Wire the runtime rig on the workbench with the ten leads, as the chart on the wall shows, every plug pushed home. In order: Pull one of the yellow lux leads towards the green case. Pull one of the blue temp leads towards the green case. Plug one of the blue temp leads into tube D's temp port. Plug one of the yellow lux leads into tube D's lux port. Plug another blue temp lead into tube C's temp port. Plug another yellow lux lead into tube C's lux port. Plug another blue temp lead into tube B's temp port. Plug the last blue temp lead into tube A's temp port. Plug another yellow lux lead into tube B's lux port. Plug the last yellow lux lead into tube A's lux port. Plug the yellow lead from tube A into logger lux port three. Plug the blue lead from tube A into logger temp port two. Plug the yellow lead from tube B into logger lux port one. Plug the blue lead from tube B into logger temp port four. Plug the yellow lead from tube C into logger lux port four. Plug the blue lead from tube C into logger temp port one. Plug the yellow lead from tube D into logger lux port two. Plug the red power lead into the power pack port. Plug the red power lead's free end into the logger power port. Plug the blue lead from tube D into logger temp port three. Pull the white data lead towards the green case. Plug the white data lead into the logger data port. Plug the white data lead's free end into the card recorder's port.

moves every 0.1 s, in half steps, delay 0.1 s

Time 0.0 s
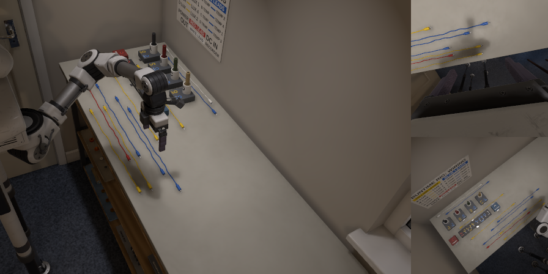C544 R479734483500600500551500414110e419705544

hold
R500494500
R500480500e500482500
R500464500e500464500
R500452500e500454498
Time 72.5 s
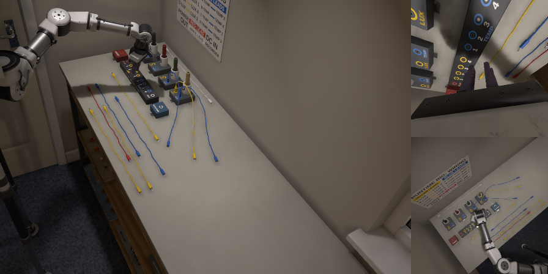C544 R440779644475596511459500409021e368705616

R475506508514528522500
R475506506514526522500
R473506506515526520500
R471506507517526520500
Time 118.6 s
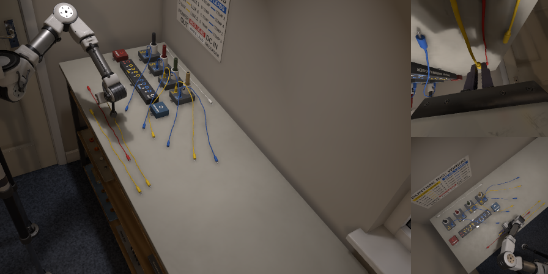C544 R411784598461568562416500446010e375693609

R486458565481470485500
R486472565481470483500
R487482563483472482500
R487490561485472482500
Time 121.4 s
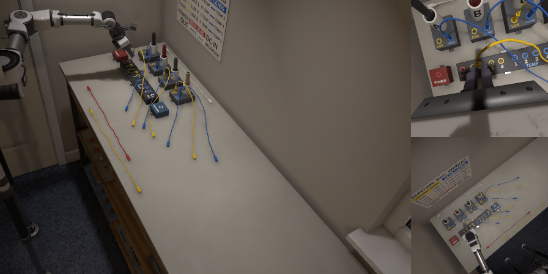C544 R436772670541588524551500414010e329713621

R580506544515474481500
R584516548514478484500e578518504
R571534538509486491500e573522501
R549550527
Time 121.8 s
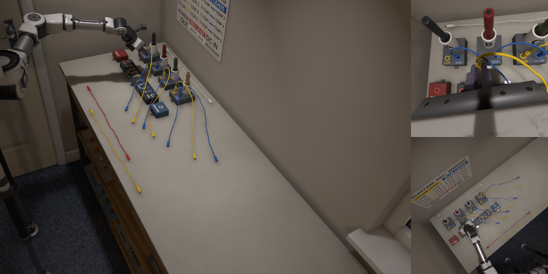C544 R453774679546579541566500425010e342716622

R524548514
R509534505
R500516500
hold
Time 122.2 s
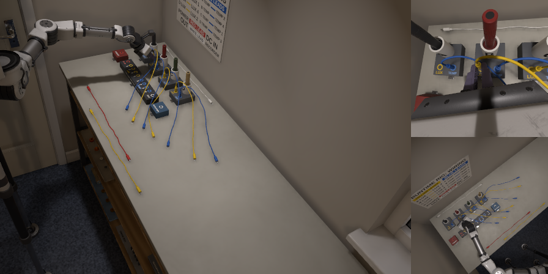C544 R460783683546578543568500427010e351722622

hold
hold
hold
hold
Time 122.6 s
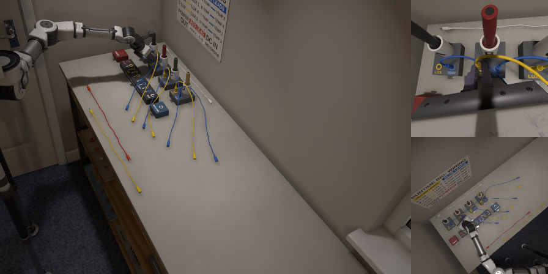C544 R460783683546578543568500427010e351723622

hold
hold
hold
R500502500
R500506502
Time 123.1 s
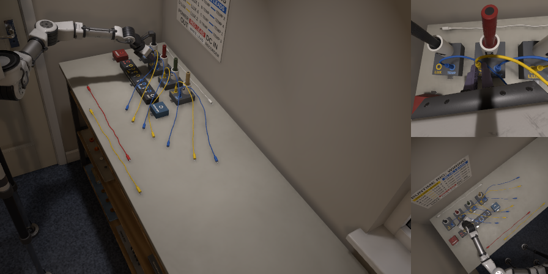C544 R460783683546578543568500427010e351723622

R500512502
R500512502
R500510500
R500508500
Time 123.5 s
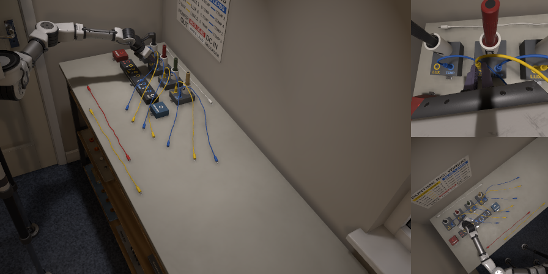C544 R460786683546578543568500427010e351724622

R500508500
R500508500
R500508500
R500506500500500500500
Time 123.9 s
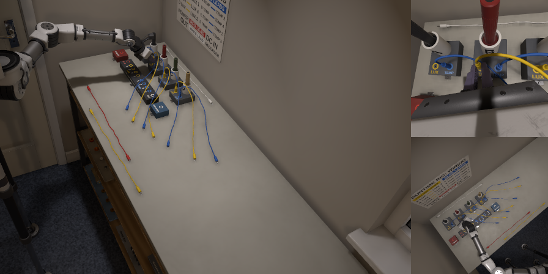C544 R460787683546577543568500427010e351725622

hold
hold
R500514500
R498524500
R498530500e502506500
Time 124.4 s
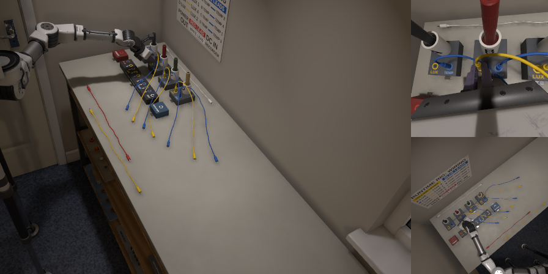C544 R460788683547577544568500427010e351726622

R498530498
hold
hold
R500512500
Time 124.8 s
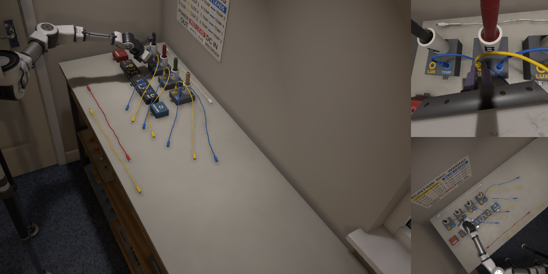C544 R460790683548576544568500427010e351726622

R500506500
R500502500
R500498500
hold
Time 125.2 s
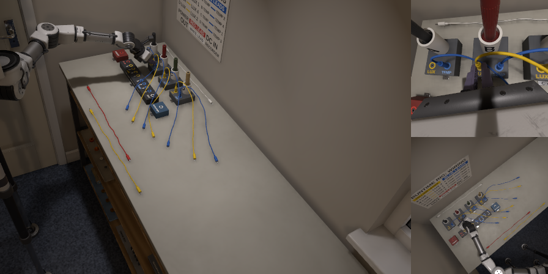C544 R460790683547577544568500427010e351726622

hold
R500498500500500500511
hold
hold
hold
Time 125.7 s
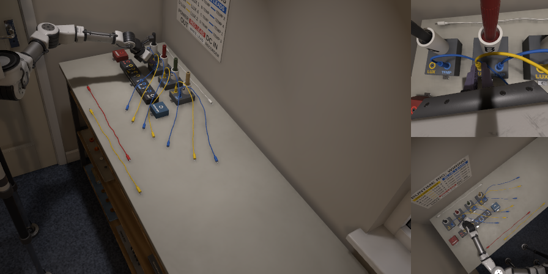C544 R460790683546577543568500427010e351726622

hold
hold
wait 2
R488484490
R476462477
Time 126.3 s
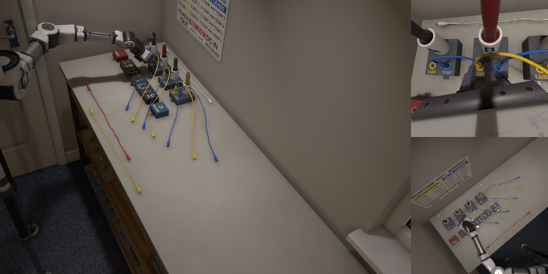C544 R460790683546577543568500427021e351726622

R465438467
R457426458498502502500e441444497
R455438444493510507500e446442494
R455458432488520514500
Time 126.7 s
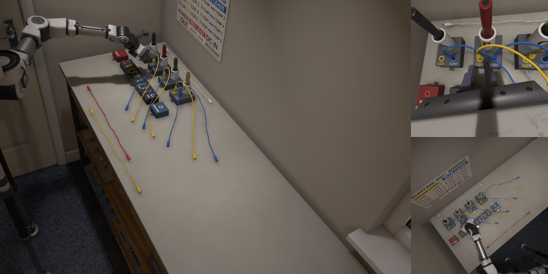C544 R453778676546578543568501426021e341717622

R459476429485526519500
R463490433485528521500
R470498438485530521500
R473500441487530522500e495484497
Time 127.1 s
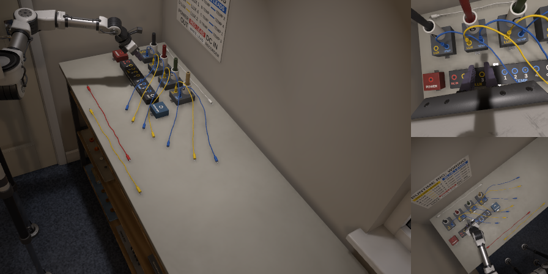C544 R444771662542586528554501416021e332711621

R475502445488528524500
R476502449490528524500
R476502451490530524500
R477502453492530526500
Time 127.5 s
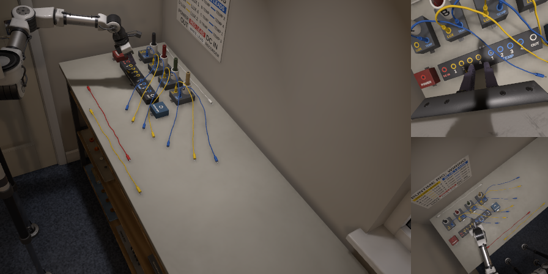C544 R438771650531594513535501406021e332708620

R479502453494528525500
R481502454494528525500e526482498
R481502456496528525500
R479504459498528525500
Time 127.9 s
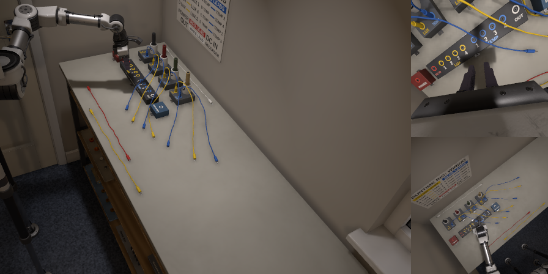C544 R433772640515599502514500401021e336706620

R481506456498528525500
R481504458500528526500
R481502458502528526500
R481502458504528526500e531478493
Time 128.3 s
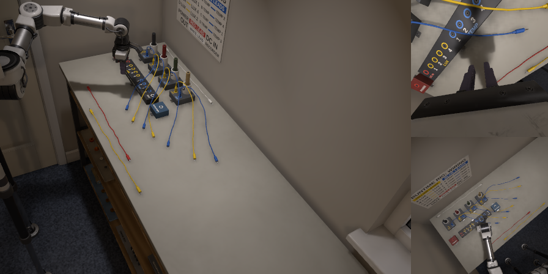C544 R429773631496600500492500400021e341703620

R482504460506528523500e531476491
R482504460506528523500
R483504458506526525500
R483504456508526525500
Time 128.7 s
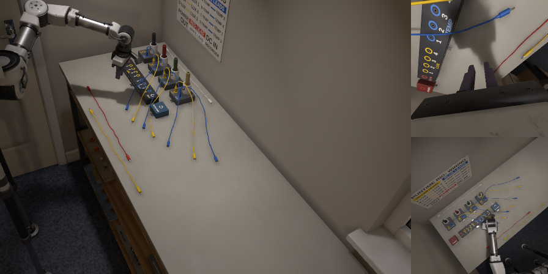C544 R425773622479598507471501404021e348698618

R481506456510528523500
R481506456512528523500
R481506454512528523500
R481506452512528523500e540482486
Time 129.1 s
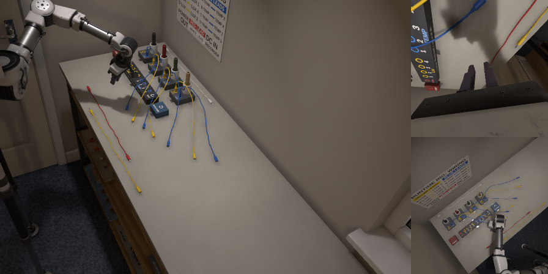C544 R421774612465592520452501413021e355696616

R481508452513528520500e542482483
R480508450515528518500e544486483
R478512447517528518500
R477514445517528518500
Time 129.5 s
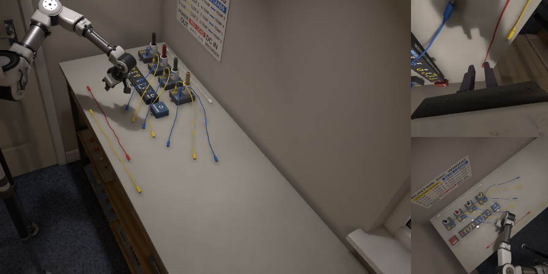C544 R416776602458583538434500425021e364692613

R474516439517528518500
R470520436519526517500
R465530429518524513500e576520470
R463540429514520510500e574528470
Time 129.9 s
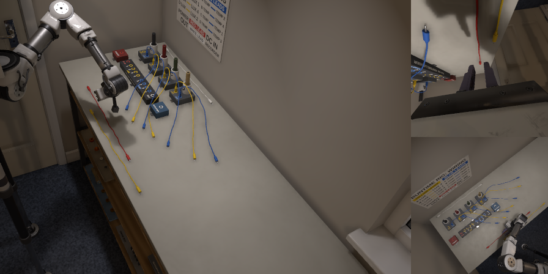C544 R410780589458570557419500441021e377693609

R470546448507510507500
R478544473
R488528490
R495510497
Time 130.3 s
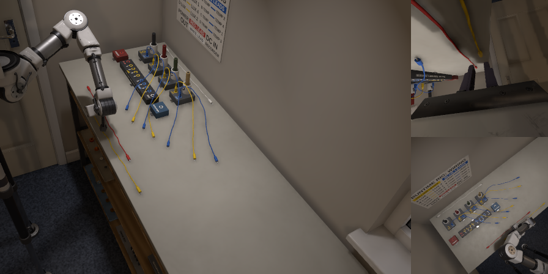C544 R404789578460564566414500449021e389700604

hold
hold
R487514522
R476528542
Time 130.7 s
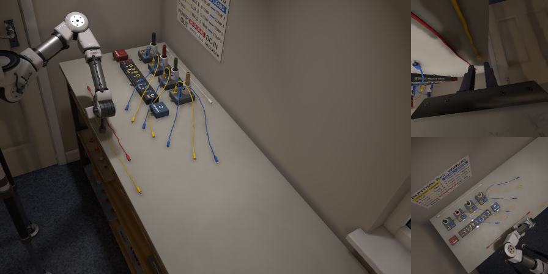C544 R403790578460564566414500448021e389701604

R474532544
R481530531
R489524518
R495518509e500504502
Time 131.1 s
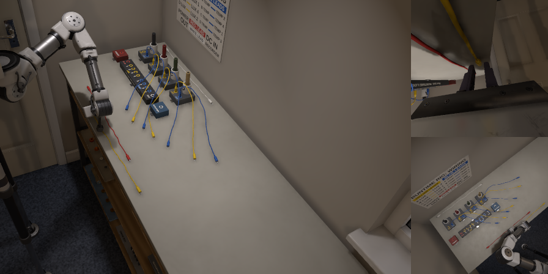C544 R398797586460564565415499448021e384704609

hold
R500502500
hold
R500500500
R500500500500500500479
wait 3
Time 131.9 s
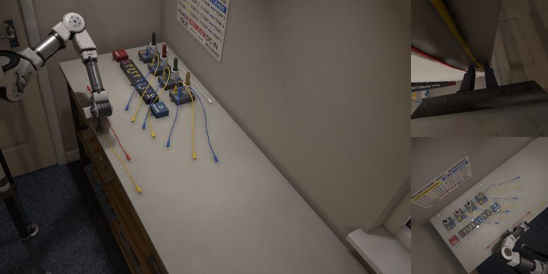C544 R398799587460564565414500448021e384705609

hold
hold
hold
hold
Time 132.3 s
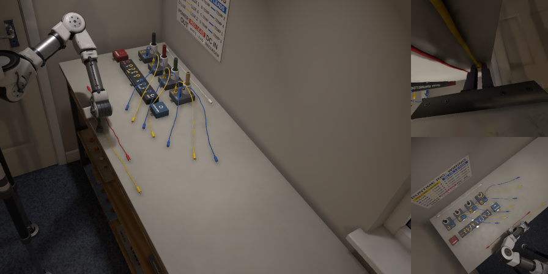C544 R398799587460564565414500448010e384705609

hold
R500476502
R499450508
R496430527497496496500
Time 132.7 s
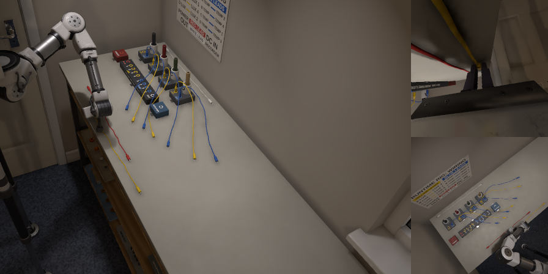C544 R398797587460564565414500448010e383703609

R491420546493490495500
R490428564489482492500e385444518
R488442579484476488500e368474524
R487458587484474486500e367506529
